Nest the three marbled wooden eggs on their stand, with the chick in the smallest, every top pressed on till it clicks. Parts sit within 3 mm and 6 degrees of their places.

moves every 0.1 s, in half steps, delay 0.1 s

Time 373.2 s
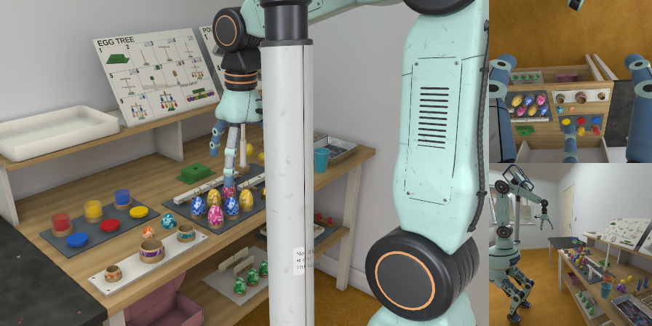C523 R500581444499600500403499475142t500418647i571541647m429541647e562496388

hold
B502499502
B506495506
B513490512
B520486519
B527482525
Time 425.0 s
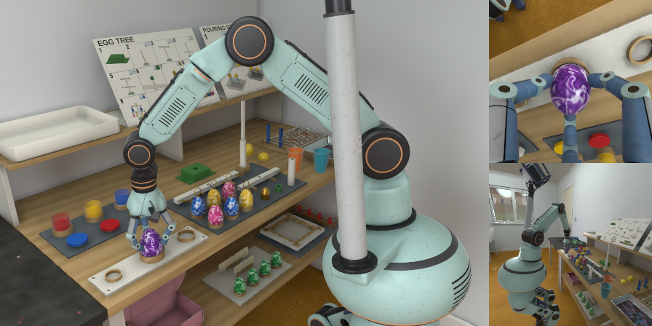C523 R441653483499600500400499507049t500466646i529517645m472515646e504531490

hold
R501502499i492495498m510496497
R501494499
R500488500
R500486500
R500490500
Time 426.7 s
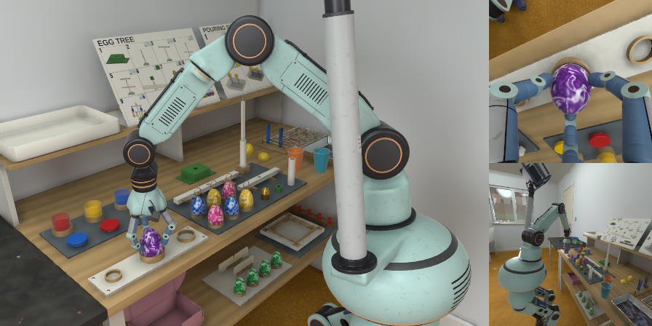C523 R441652483500600500400500507052t500465646i531517646m472516647e504530490

Rt500494500i505503500m493504500
Rt500496500i503502500
hold
R500498500
R500490500
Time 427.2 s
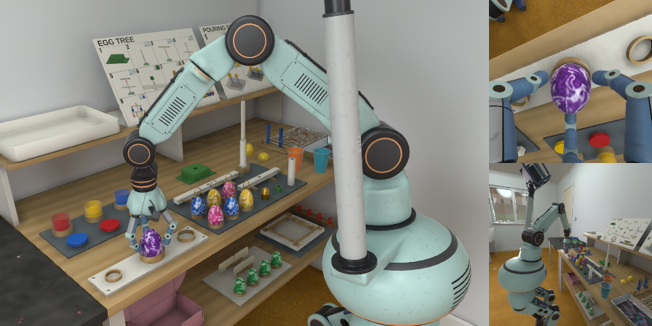C523 R441652483500600500400500507064t500460646i535520646m465520647e504530490

R500476500
R500456500
R500438500t500494500i506503500m495503499
R500426500t500492500i507504500m494503499
R499422499m494503500
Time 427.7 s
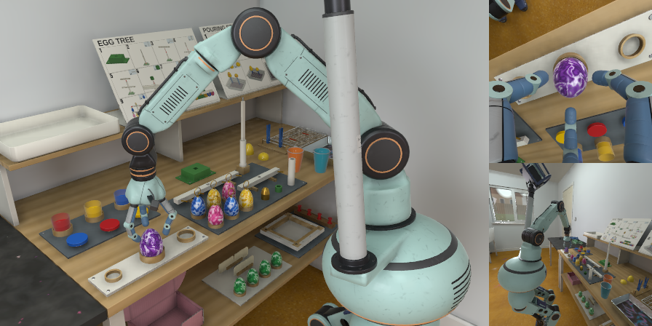C523 R441643483499600500400499507067t500458646i536520646m464521647e508526490

R499428499t500497500
R501444499
R500462500
R500476500
R500490500
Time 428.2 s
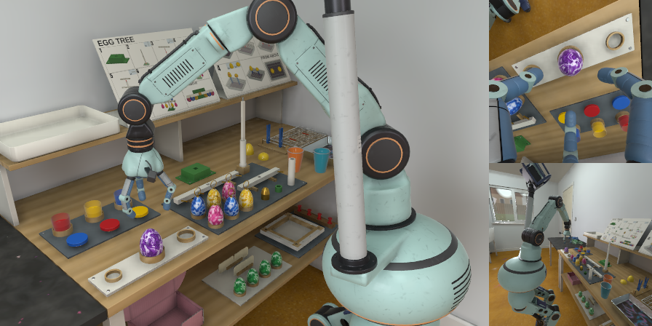C523 R441625483499600500400499507080t500452646i542524646m458524647e516518490

hold
hold
hold
R500500500
hold
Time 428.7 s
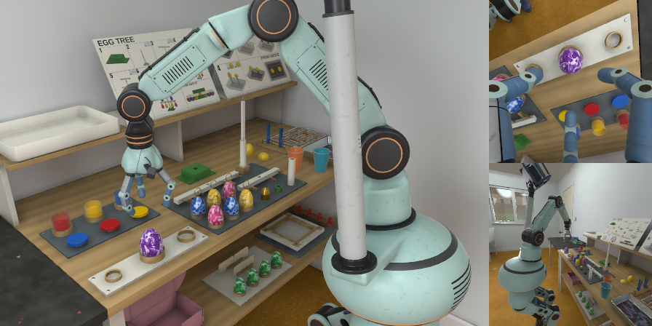C523 R441624483500600500400500507080t500452646i542524646m458524647e516518490

hold
hold
hold
hold
hold
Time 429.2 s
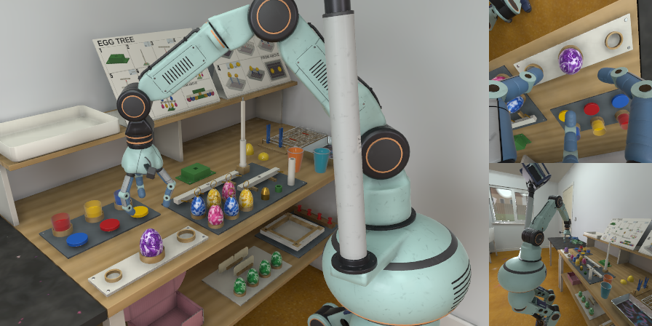C523 R441624483500600500400500507080t500452646i542524646m458524647e516518490

done
